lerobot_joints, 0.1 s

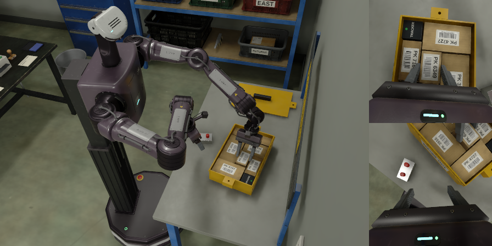R joints 90 29 -102 125 -72 -22 -30, 381 -32 152, 25 16 -96, 53 -85 0, 86. L joints 87 -4 -135 40 -30 51 -128, 602 -48 81, -16 -44 -88, -94 34 0, 52. Torso joints 800. Base. Camera 540 -978 1305, -15 67 -73, 99 14 -7
{"right_j1.pos": 90.2, "right_j2.pos": 29.3, "right_j3.pos": -101.8, "right_j4.pos": 124.6, "right_j5.pos": -71.9, "right_j6.pos": -21.8, "right_j7.pos": -29.7, "right_grip.pos": 79, "left_j1.pos": 87.5, "left_j2.pos": -4.5, "left_j3.pos": -134.6, "left_j4.pos": 39.7, "left_j5.pos": -30.4, "left_j6.pos": 51.5, "left_j7.pos": -128.1, "left_grip.pos": 47, "t1.pos": 799.9, "forward.pos": 0.0, "left.pos": 0.0, "turn_left.pos": 0.0}

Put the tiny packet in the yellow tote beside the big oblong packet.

{"right_j1.pos": 90.2, "right_j2.pos": 29.3, "right_j3.pos": -101.8, "right_j4.pos": 124.5, "right_j5.pos": -71.9, "right_j6.pos": -21.8, "right_j7.pos": -29.8, "right_grip.pos": 79, "left_j1.pos": 87.2, "left_j2.pos": -4.6, "left_j3.pos": -134.7, "left_j4.pos": 39.3, "left_j5.pos": -30.3, "left_j6.pos": 51.6, "left_j7.pos": -128.0, "left_grip.pos": 53, "t1.pos": 799.9, "forward.pos": 0.0, "left.pos": 0.0, "turn_left.pos": 0.0}
